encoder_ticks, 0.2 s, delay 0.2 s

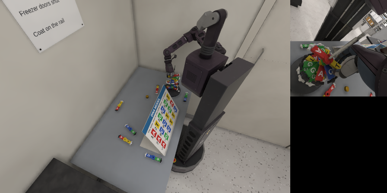R joints 93 35 -122 104 127 -63 -105, 349 -89 957, 0 0 -100, -90 43 0, 22, tips 12 22 105, 19 56 105, 5 57 105, -8 36 47, -18 35 43. Torso joints 757. Base. Camera -265 618 1752, 54 -37 -76, -61 -79 -5
3110,2446,657,3235,3493,1327,849,22,12,22,105,19,56,105,5,57,105,-8,36,47,-18,35,43,757,0,0,2048

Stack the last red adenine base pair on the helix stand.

3118,2445,653,3238,3498,1328,848,30,13,18,105,20,60,105,5,61,105,-8,35,53,-17,33,49,761,0,0,2048
